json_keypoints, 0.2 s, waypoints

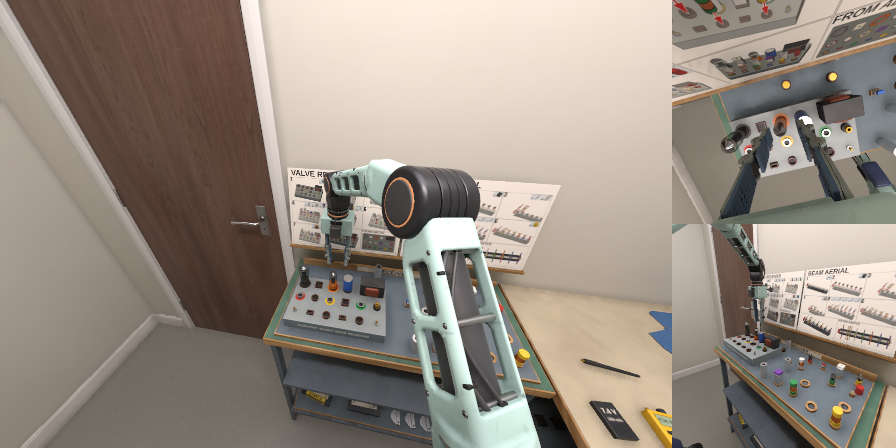R 582 251 190, 3 0 -100, 0 -100 0, 43. Base. Camera 7 151 714, 82 15 -55, 18 -98 0
{"arm": {"points": [578.8, 250.5, 310.0, 582.1, 282.7, 190.2, 582.0, 219.5, 189.9]}, "base": [0.0, 0.0, 0.000]}

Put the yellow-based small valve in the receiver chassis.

{"arm": {"points": [583.0, 194.3, 303.8, 588.5, 222.3, 183.9, 588.4, 166.1, 183.9]}, "base": [-0.1, -0.1, 0.000]}
